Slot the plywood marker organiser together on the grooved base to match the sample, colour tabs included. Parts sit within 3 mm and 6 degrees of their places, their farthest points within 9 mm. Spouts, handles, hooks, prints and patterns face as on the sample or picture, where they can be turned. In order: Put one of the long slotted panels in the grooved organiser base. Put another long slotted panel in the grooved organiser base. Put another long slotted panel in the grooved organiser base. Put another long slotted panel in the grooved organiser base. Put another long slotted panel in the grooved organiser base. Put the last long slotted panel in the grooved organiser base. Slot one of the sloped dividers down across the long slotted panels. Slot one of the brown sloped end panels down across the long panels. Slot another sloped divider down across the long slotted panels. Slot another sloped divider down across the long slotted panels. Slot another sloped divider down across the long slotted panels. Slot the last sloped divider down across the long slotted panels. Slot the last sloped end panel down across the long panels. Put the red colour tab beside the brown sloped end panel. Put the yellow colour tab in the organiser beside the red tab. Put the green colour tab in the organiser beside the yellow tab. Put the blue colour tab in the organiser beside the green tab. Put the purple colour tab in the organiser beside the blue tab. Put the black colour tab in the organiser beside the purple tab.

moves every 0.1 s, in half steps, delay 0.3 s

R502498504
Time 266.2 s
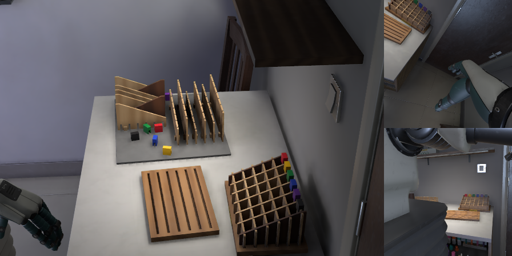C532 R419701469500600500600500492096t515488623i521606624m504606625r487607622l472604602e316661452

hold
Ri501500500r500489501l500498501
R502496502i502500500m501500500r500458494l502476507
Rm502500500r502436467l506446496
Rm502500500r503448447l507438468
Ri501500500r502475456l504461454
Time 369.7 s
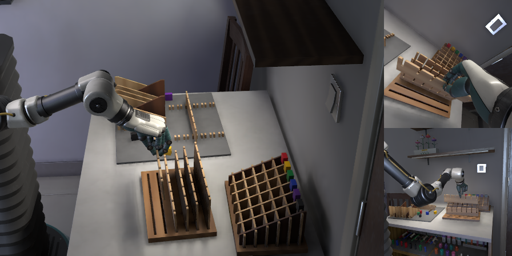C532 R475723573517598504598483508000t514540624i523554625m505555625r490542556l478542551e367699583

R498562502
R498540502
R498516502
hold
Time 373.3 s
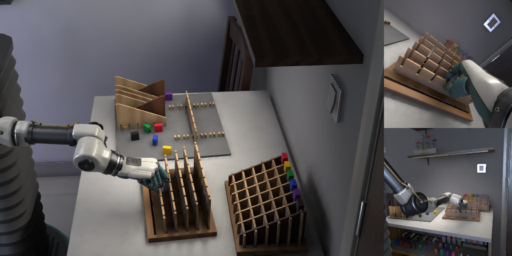C532 R475752573541591505591458507000t514542623i525555625m503556626r490542556l478542551e358705587

hold
R498504500t500514495i497489496m496488494
R496496500t500505499i499496499m498496499
R496494500t500499500i500501500m501501500
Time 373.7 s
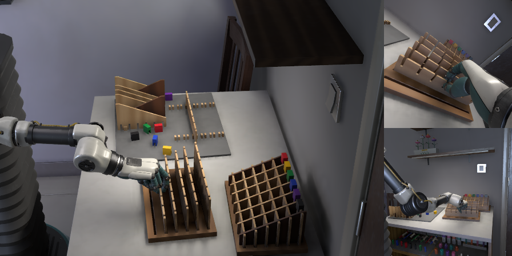C532 R475752573541591505591458507000t515542623i524555625m510556626r490542556l478542551e358705587

R498494500t500497500i500503500m501503500
R498492500t500495500i500505500m502504499
R498486502t500492500i500506499m500506498r500500503l500500503
R498466504500502500500t500493501i500504500m498504499r500499504l500499503
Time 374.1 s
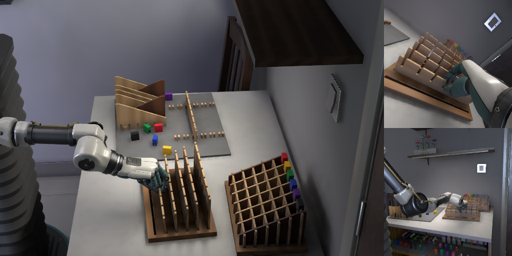C532 R475752573540591505591459507002t515541624i524557626m510558627r490542556l478542551e357705587

R500444508500504502500r500498507l501498506
R507436520498512510500m497500500r500499504
R513440533499522516500m498499500r500500504l500500503
R518454543499528520500r500500502l500500502
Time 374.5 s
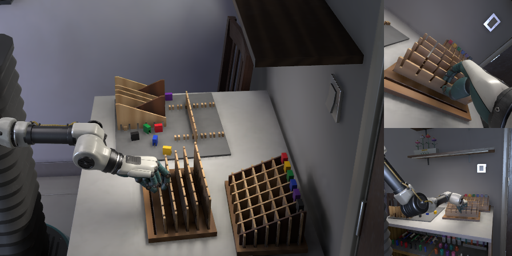C532 R475747573540591504591460506015t515533624i524562625m509563625r490542559l478541554e356706586

R520466543501530522500r500499503l500500502
R520472541501530522500r500500502
R518474541503530522500r500500502
R518474541503530522500l500499501
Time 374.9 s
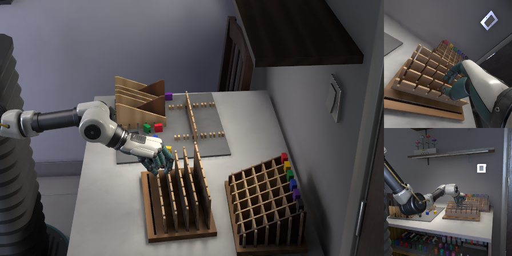C532 R477737579529596498595471492016t515532624i524563626m507562625r490541564l478540558e364706597

R516472539505530522500
R513474533505526518500
R509482526504518512500
R505490516502510508500
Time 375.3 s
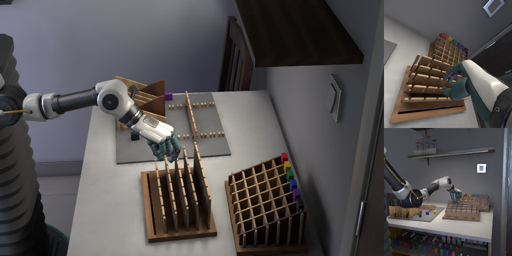C532 R481733587513599497594487470016t515532624i524563626m507562625r490541566l478539560e375700609

hold
hold
hold
hold
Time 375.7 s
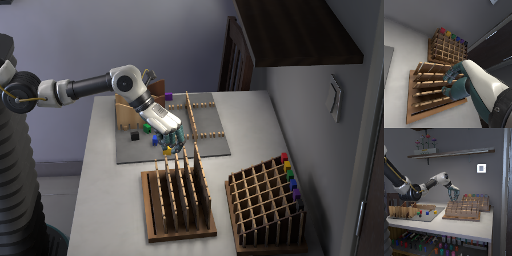C532 R483730592504600498591496458016t515532624i524563626m507562625r490541566l478539560e381696613

B500500501
B500500508
B500500520
B501500536
B501500549
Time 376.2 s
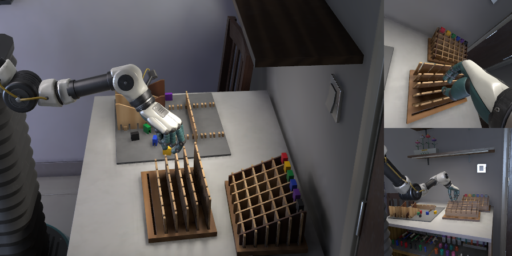C532 R483730592504600498591496459016t515532624i524563626m507562625r490541566l478539560e381696613

B501500560
B501500568
R496494502 B502500573
B502500574
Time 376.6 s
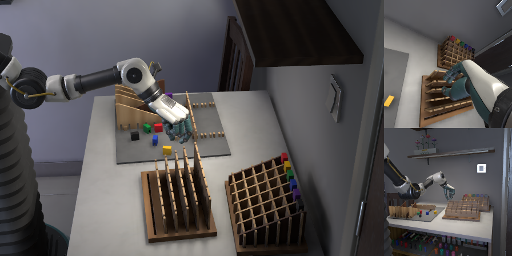C532 R490730611504600499595496469016t515532624i524563626m507562625r490541566l478539560e387696622

B501500573
B501500568
B501499560
B501499548
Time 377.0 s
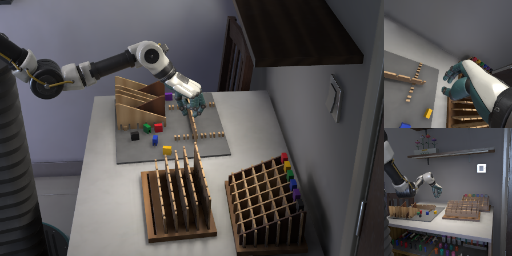C532 R497730649504600500599496491016t515532624i524563626m507562625r490541566l478539560e394696637

B501500535
B501500521
hold
hold
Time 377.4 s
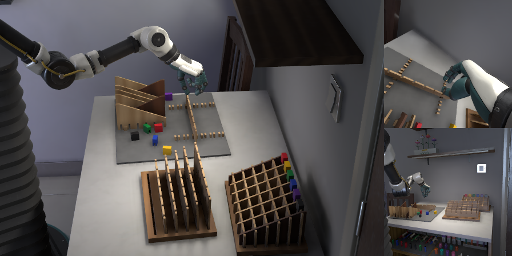C532 R497730678504600500600496507016t515532624i524563626m507562625r490541566l478539560e397696648

hold
hold
hold
hold
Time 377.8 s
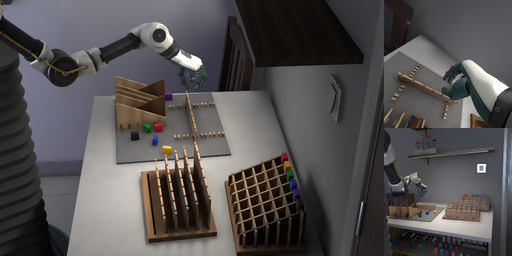C532 R497730682504600501599496510016t515532624i524563626m507562625r490541566l478539560e398696649

R496512500
R494530500
R494548498500502498500
R496554500
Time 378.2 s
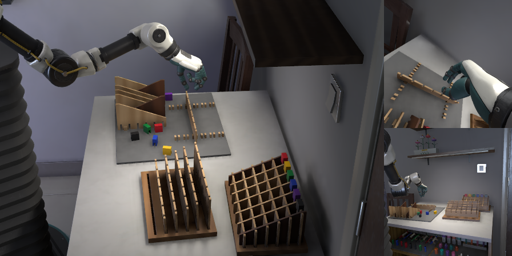C532 R497731682504600501599496509016t515532624i524563626m507562625r490541566l478539560e397697649

R496550500
R498536500
R498518500
R498504500500500500500
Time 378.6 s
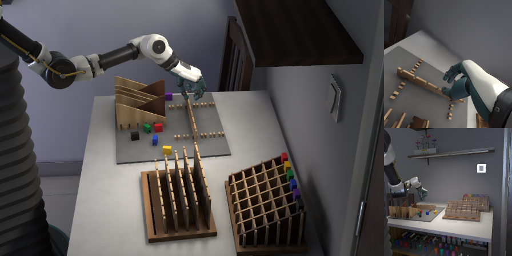C532 R497742682505600500600495509016t515532624i524563626m507562625r490541566l478539560e396698649

R496496500
hold
hold
hold
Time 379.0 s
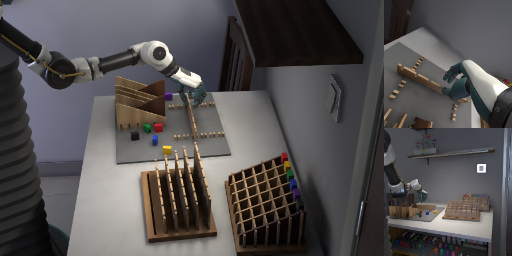C532 R497745682505600501600495509016t515532624i524563626m507562625r490541566l478539560e396698649

hold
R498514502
R498532502498498498500
R496536500
R496526500
R496512500
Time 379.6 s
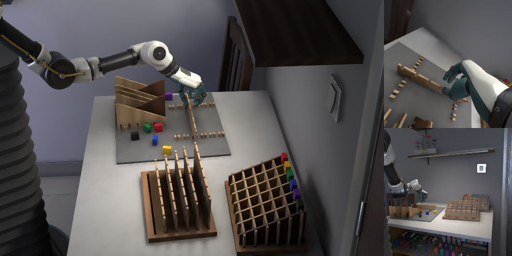C532 R497747682505600500600495509016t515532624i524563626m507562625r490541566l478539560e396698649

R498502500
hold
hold
hold
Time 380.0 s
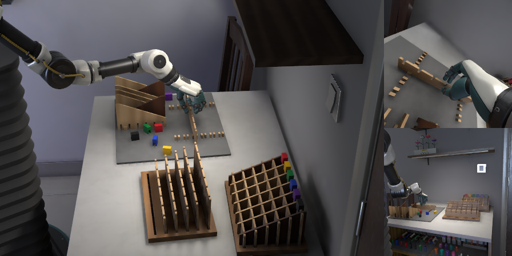C532 R496752682505600500599495510016t515532624i524563626m507562625r490541566l478539560e396698649

hold
Rt500505500i500494500m500496501
R496498500
Rt500505500i500494500m500495500
R498500500t500505500i499494500m500494500
Rt500505500i500494500m500494500
R498498500t500505500i500494500m500494500
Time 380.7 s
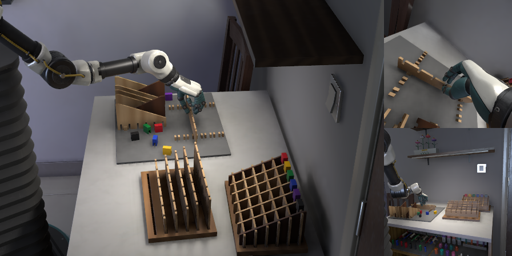C532 R496753682505600500599495510008t515536625i524558626m507559626r490541566l478539560e396698649

R496500500t500505498i499497498m499498498
Rt501512495i498495497m499496496r500500497l501501498
Rt502518492i497493496m499494495
R498494500t502518493i498492497m500493496r500500497l501501497
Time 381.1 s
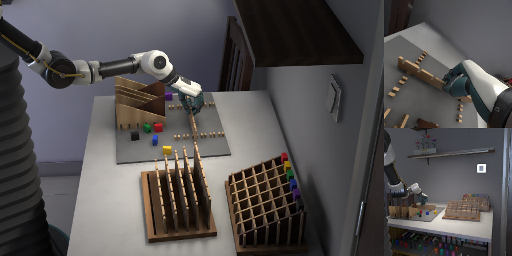C532 R497753682506600500599495510002t515537626i525553627m507554627r490541566l478539560e396698649

R498482500t502516494i498491497r500500497l501500497
R498468502m499492497r500500497
R496446502500498500500r500500497l500500498
R496430504502492500500r500500497l500500498
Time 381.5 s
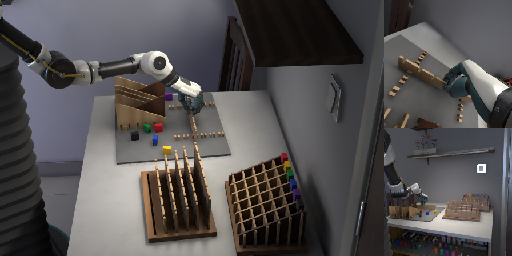C532 R496753682505600500599495510000t515540624i524554626m507555625r490541563l479540557e396698649

R494424508502482498500
R493432512502470496500r500501497l500501498
R493438514502464496500
R493444514504464496500
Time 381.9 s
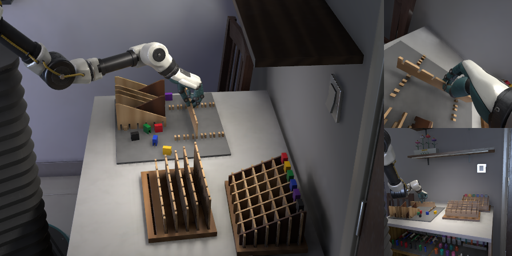C532 R496742683506600501599494513000t515539624i524553626m506554625r490540560l479540554e395699648

R493446514506464496500t501516494r499501498l500501498
R493450514506464496500
R493454514504464496500
R493460514504464496500
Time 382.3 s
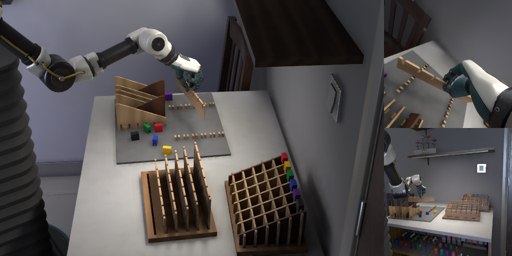C532 R495730686508600504592491537000t515539624i524553626m506554625r491541557l479541553e397699644

R495468512504470498500
R494478508504478500500
R496488504502488500500
R496494502
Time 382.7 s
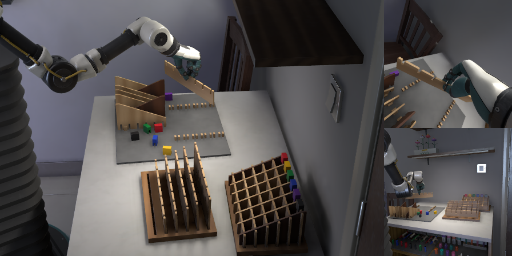C532 R494722689510599509579487560000t515539624i524553626m506554625r490542556l478542551e400697641

hold
hold
hold
B499499493
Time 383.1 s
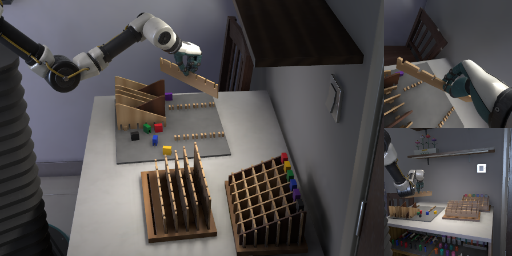C532 R494720690509599511575486565000t515539624i524553626m506554625r490542556l478542551e401697641

B497498481
B495497467
B493495456
B490494444
B489493435
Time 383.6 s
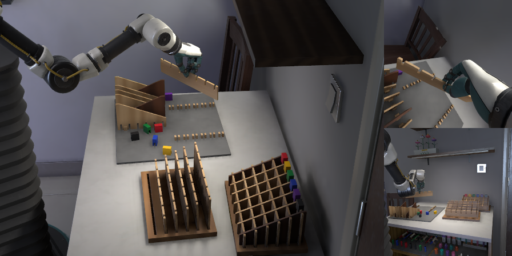C532 R495720683509599511577486562000t515539624i524553626m506554625r490542556l478542551e399697635

B488493429
B488493425
B487493423
B487493424
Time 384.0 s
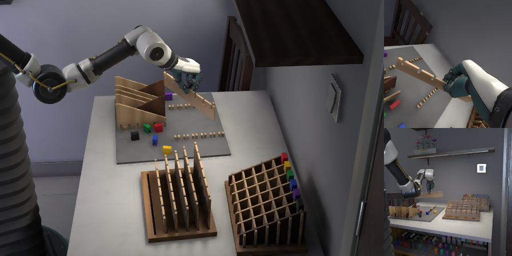C532 R494720648511599509586486548000t515539624i524553626m506554625r490542556l478542551e391697617

B488493428
B489493434
B491494443
B492495453
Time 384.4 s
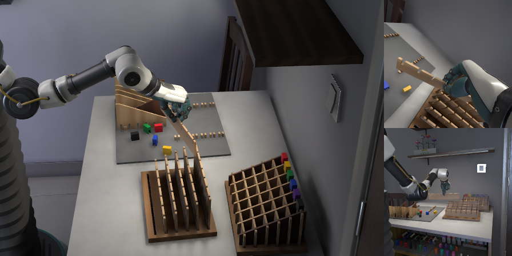C532 R484720605513599507595486528000t515539624i524553626m506554625r490542556l478542551e377697597

B494496464
B497497477
B499499490
hold
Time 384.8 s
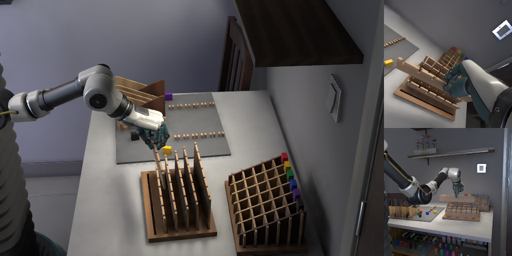C532 R470720575514599505598486512000t515539624i524553626m506554625r490542556l478542551e365697586

hold
hold
hold
hold
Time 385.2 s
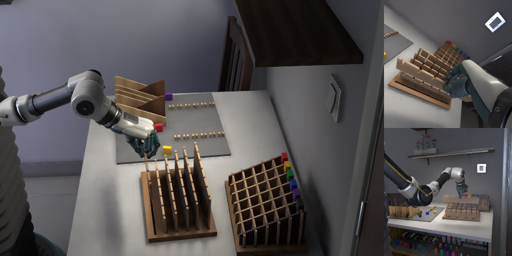C532 R468720571514599504599486509000t515539624i524553626m506554625r490542556l478542551e364697585

R498516504500502496500
R500542508502504492500
R500568508502504492500
R500580504
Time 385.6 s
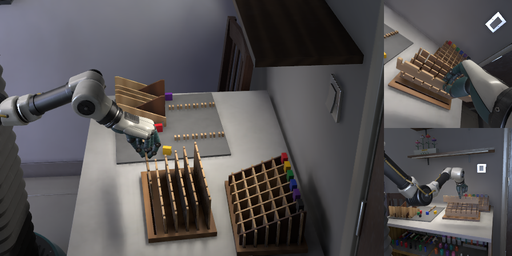C532 R468720570514599504599486509000t515539624i524553626m506554625r490542556l478542551e363697585

R498588502
R498582502
R498562502
R498540502
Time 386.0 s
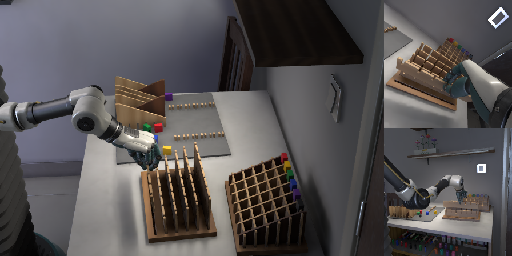C532 R469736571518598505598482507000t515539624i524553626m506554625r490542556l478542551e360700587

R498516502
hold
hold
hold
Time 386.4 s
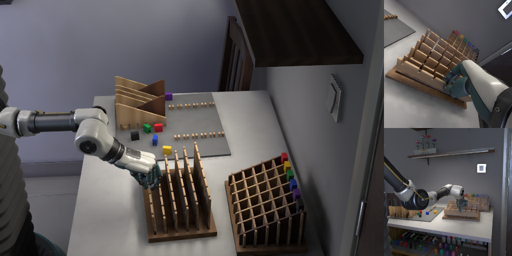C532 R469748571518598505598482507000t515539624i524553626m506554625r490542556l478542551e360700588

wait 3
R498500504500502498500
R498504504
R496506502
R498502502
R498502502
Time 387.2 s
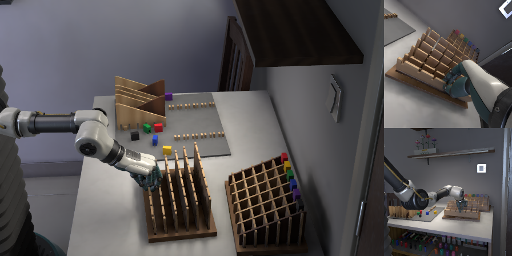C532 R469749572519598504598481506000t515539624i524553626m506554625r490542556l478542551e359701588

R498500502
hold
hold
hold
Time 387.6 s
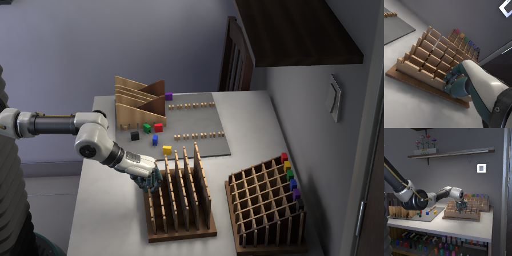C532 R469750572519598504598481506000t515539624i524553626m506554625r490542556l478542551e360701589

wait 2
R498500500504500500500t502522491i497488495m500489494r500501500
R500502496508500498500t502523490i497487494
R500506496508500494500t502524490m499488494
R498508496504500492500i497487494
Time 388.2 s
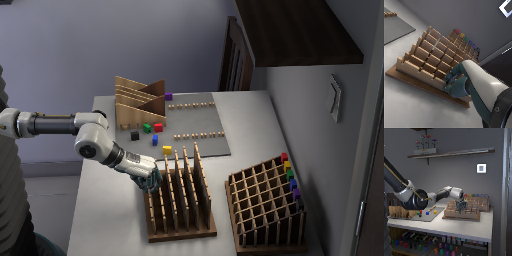C532 R469751572519598505598481506000t515539624i524553626m506554625r490542556l478542551e360701588

R496512496502500490500
R496516496499500486500
R496518498497500484500
R494520500497502482500
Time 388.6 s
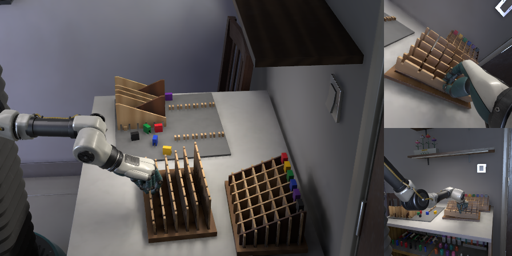C532 R469751571524597509597476505000t515540624i524553625m506554625r490543556l478542551e358701586

R494520502495502482500
R494522504493500484500i496486494m500487493
R498520504494500490500
R498520504
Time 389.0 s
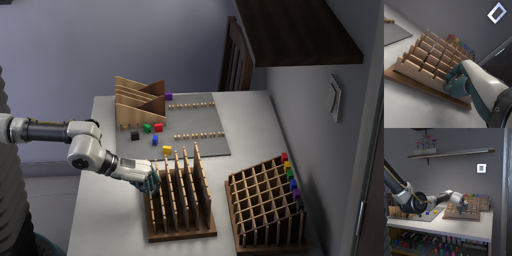C532 R469753571536593508593464505000t515540624i524553626m506555626r490543556l478542551e353704587

hold
hold
Rt501520491i497484493
hold
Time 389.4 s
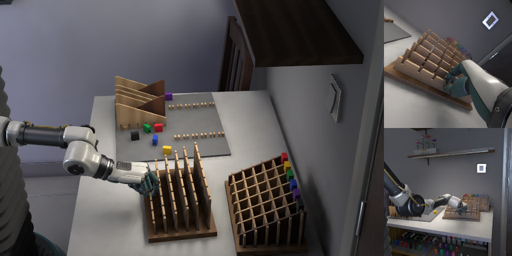C532 R469754572542591504591458506000t515541623i523554626m509556626r490543556l478542551e352705588

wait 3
Rt500510496i499492497m497492496
R498512500500498502500t501500500i500499500m500499500
Rt500498500i500502500m501502500
R498508500t500496500i499504499m501504499
R498498502t499492500i500508499m500507498r500499502l500499501
R498488504498500500500t499490500i501507499m498505499r500497503l501497503
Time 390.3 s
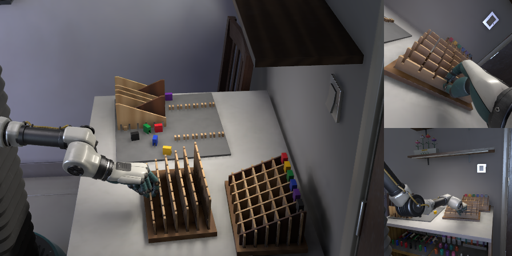C532 R468756571541591505591459506002t516540623i522557627m510558627r490543556l478542551e352705587

R498466504t500494501i501504500m499502500r500498506l500498505
R496446510502496502500i501501500m498500500r500499504l500499503
R487436529508482510500i501499500m498499500r500500503l500500502
R478438553513466519500r500500502l501501503
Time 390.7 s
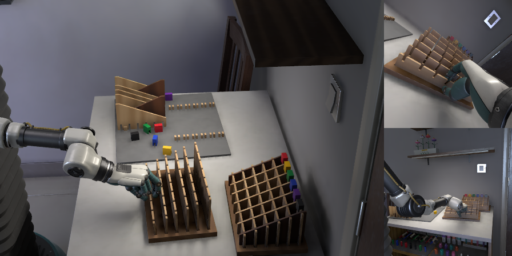C532 R468754571540591504591459507017t515531624i523563625m508563625r490540559l478539554e351706588

R473446571515454525500r500500502
R469456581517446529500r500500502
R468462585515444531500r500500502l500500502
R470464585511442532500r500500502
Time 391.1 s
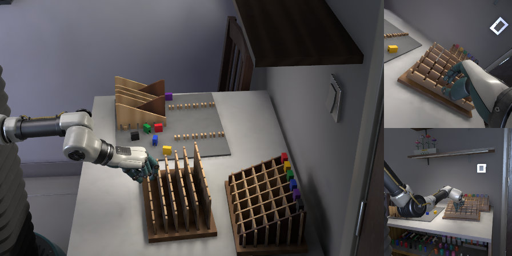C532 R464743581527595518592469523016t515531624i524562625m507562625r490540563l479540558e352704585

R470464587509442534500r500500502
R472466585507444532500l500499500
R477472569503454526500
R480476553501464520500
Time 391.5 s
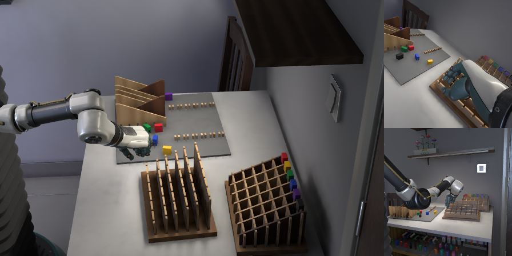C532 R457736599494595531581486557016t515531624i524562625m506562625r490540565l478540559e364697587

R487484531501480512500
R495492512
hold
hold
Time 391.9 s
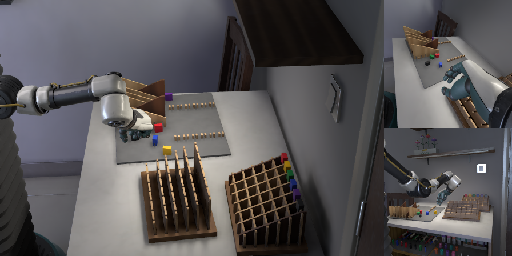C532 R453732610473592528565496576016t515531624i524562625m506562625r490540566l478539559e374688593

R498496502500500500500 B500500503
B500500510
B500500521
B500500534
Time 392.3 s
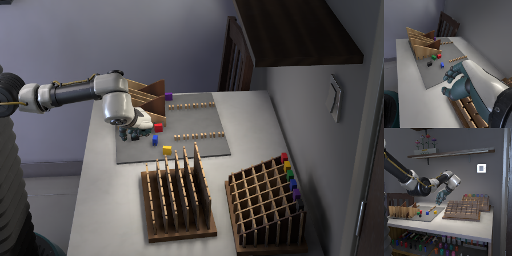C532 R452732610472592529565496576016t515531624i524562625m506562625r490540566l478539559e375688593

B500499545
B500499554
B500499562
B501500570
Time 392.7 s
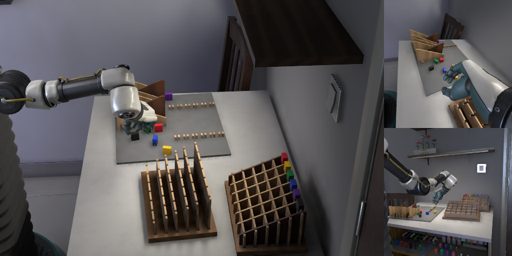C532 R455732624470592526558496582016t515531624i524562625m506562625r490540566l478539559e379688599

B501499574
B500499578
B500499580
B500500580
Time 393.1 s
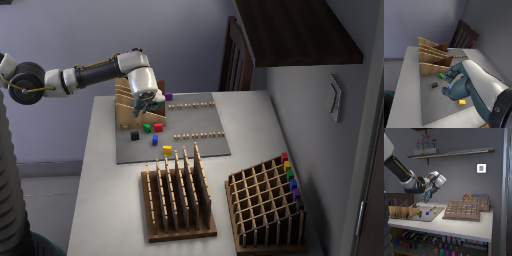C532 R457732652465592519540496591016t515531624i524562625m506562625r490540566l478539559e388688613

B500499579
B500499574
B501499568
B501500562
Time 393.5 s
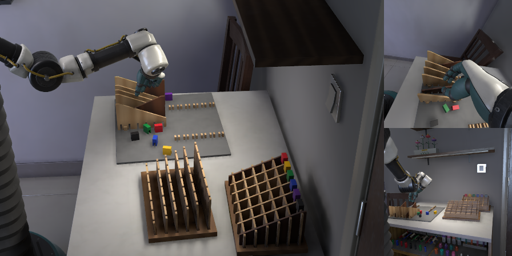C532 R452732686462592511518496598016t515531624i524562625m506562625r490540566l478539559e394688631

B500500553
B500499544
B500499533
B500500522
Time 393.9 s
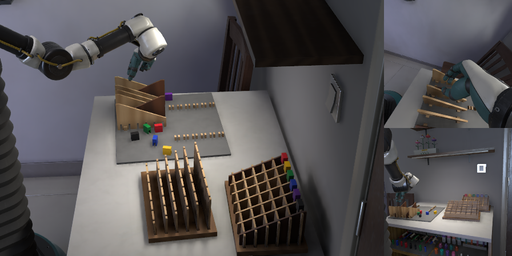C532 R443732711460592503499496600016t515531624i524562625m506562625r490540566l478539559e395688647

B500500510
hold
hold
R496508502
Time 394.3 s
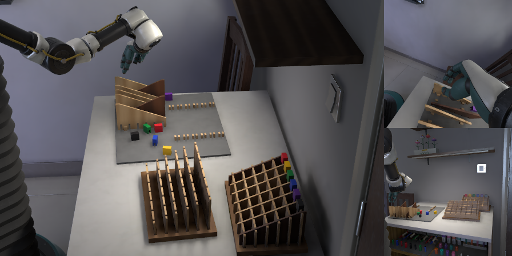C532 R438732720460592500492496600016t515531624i524562625m506562625r490540566l478539559e395688653

R496516504
R494512504502500500500
hold
hold
